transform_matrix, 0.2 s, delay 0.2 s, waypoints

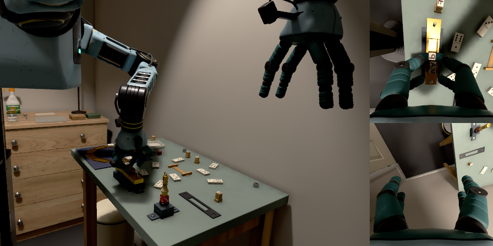R 462 -360 320, 0 0 -100, 0 100 0, 112, tips 19 -66 131, 19 66 131, -19 66 131, -19 -66 131. L 256 41 57, 2 28 -96, 94 32 11, 7, tips 19 13 131, 19 -10 133, -19 -20 109, -19 20 109. Base. Camera 148 -677 343, 35 92 -20, 94 -34 6
right matrix: -1.000 0.000 -0.002 0.462 0.000 1.000 0.001 -0.360 0.002 0.001 -1.000 0.320; gripper: 0.112; thumb: 0.019 -0.066 0.131; index: 0.019 0.066 0.131; middle: -0.019 0.066 0.131; ring: -0.019 -0.066 0.131
left matrix: -0.335 0.942 0.018 0.256 0.906 0.317 0.279 0.041 0.257 0.110 -0.960 0.057; gripper: 0.007; thumb: 0.019 0.013 0.131; index: 0.019 -0.010 0.133; middle: -0.019 -0.020 0.109; ring: -0.019 0.020 0.109
base: 0.000 0.000 0.000

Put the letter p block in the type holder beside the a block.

right matrix: -1.000 0.000 -0.002 0.462 0.000 1.000 0.000 -0.359 0.002 0.000 -1.000 0.320
left matrix: -0.314 0.947 -0.060 0.257 0.914 0.319 0.252 0.041 0.258 0.025 -0.966 0.054; gripper: 0.000; thumb: 0.019 0.004 0.128; index: 0.019 0.006 0.125; middle: -0.019 -0.020 0.110; ring: -0.019 0.020 0.110
base: 0.001 0.000 -0.001
